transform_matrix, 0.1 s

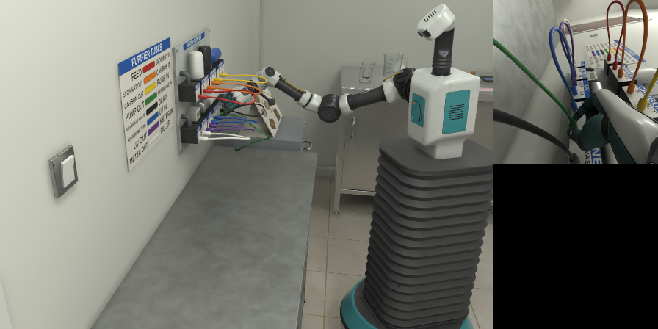R 718 -423 1033, 72 -12 -68, 42 86 30, 1, tips 15 35 123, 16 59 124, 6 45 63, -10 43 56, -22 42 51. Base. Camera 1074 1535 1668, -21 -89 -40, -97 22 0
matrix: -0.550 0.417 0.724 0.718 0.500 0.858 -0.115 -0.423 -0.670 0.298 -0.680 1.033; gripper: 0.001; thumb: 0.015 0.035 0.123; index: 0.016 0.059 0.124; middle: 0.006 0.045 0.063; ring: -0.010 0.043 0.056; little: -0.022 0.042 0.051
base: 0.000 0.000 0.000

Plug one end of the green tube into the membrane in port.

matrix: -0.547 0.419 0.725 0.723 0.500 0.858 -0.118 -0.425 -0.671 0.298 -0.679 1.033; gripper: 0.000; thumb: 0.020 0.071 0.105; index: 0.024 0.025 0.105; middle: 0.006 0.044 0.063; little: -0.021 0.041 0.052
